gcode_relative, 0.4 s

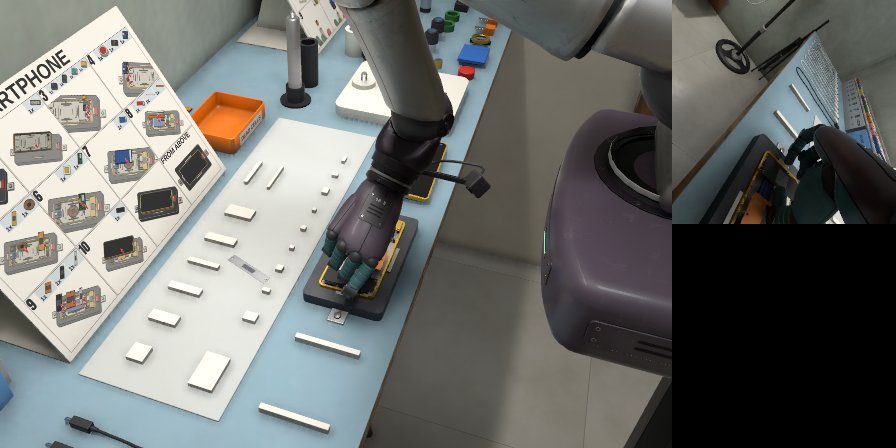R 375 -37 24, 30 1 -95, 0 100 1, 17, tips 17 25 107, 18 68 108, 6 44 65, -10 42 58, -22 41 52. Camera 189 556 674, 25 -71 -66, -94 -34 1

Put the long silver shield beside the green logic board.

G91 G1 X2.9 Y-12.2 Z0.0 A-2.0 B12.2 C-0.2 S15.8
M100 (index) -1.1 0.5 0.1
M100 (middle) 0.0 -0.1 5.6
M100 (ring) -0.4 0.0 3.9
M100 (little) 0.8 -2.1 3.8
